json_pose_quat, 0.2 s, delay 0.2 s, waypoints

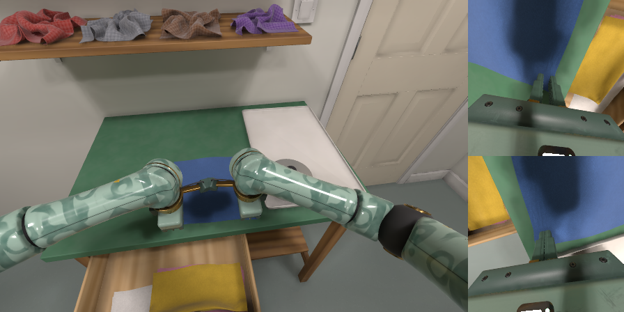R 467 -85 844, 21 1 -98, 98 0 21, 0. L 466 92 843, 22 -1 -98, -98 -2 -22, 12. Base. Head -8 45. Camera 148 -11 1372, 70 -10 -71, -14 -99 0
{"right": {"position": [0.467, -0.085, 0.844], "rotation": [0.071, 0.702, 0.705, 0.075], "gripper": 0.000}, "left": {"position": [0.466, 0.092, 0.843], "rotation": [0.075, -0.708, 0.697, -0.081], "gripper": 0.012}, "base": [0.000, 0.000, 0.000], "head": [-0.140, 0.784]}

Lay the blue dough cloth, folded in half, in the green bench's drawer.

{"right": {"position": [0.518, -0.082, 0.864], "rotation": [0.039, 0.705, 0.707, 0.045], "gripper": 0.044}, "left": {"position": [0.525, 0.084, 0.863], "rotation": [0.045, -0.708, 0.703, -0.049], "gripper": 0.044}}
